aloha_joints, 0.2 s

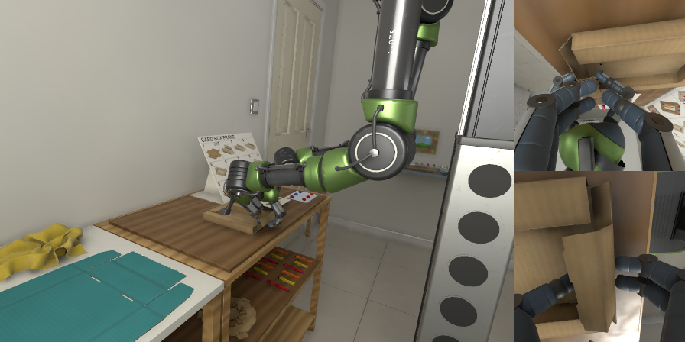R joints -35 -2 81 -26 -50 -135, 426 -15 801, -5 0 -100, -100 -4 5, 30, tips 0 -23 129, 12 24 131, -12 24 130. L joints -3 -9 86 63 -41 153, 449 39 864, 0 -70 -71, 98 -13 12, 6, tips 0 12 145, 12 -11 146, -12 -11 147. Torso joints 764. Base. Camera -34 796 1195, 52 -83 -22, -84 -54 6
[-0.054, -0.165, 1.507, 1.092, -0.722, 2.679, 0.05, 0.000, 0.012, 0.145, 0.012, -0.011, 0.146, -0.012, -0.011, 0.147, -0.617, -0.040, 1.422, -0.446, -0.869, -2.360, 0.23, 0.000, -0.023, 0.129, 0.012, 0.024, 0.131, -0.012, 0.024, 0.130, 0.764, 0.000, 0.000, 0.000]

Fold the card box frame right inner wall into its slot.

[-0.112, -0.187, 1.494, 1.114, -0.647, 2.683, 0.05, 0.000, 0.012, 0.145, 0.012, -0.011, 0.147, -0.012, -0.011, 0.146, -0.616, -0.038, 1.419, -0.446, -0.867, -2.360, 0.24, 0.000, -0.024, 0.129, 0.012, 0.023, 0.131, -0.012, 0.023, 0.131, 0.764, 0.000, 0.000, 0.000]
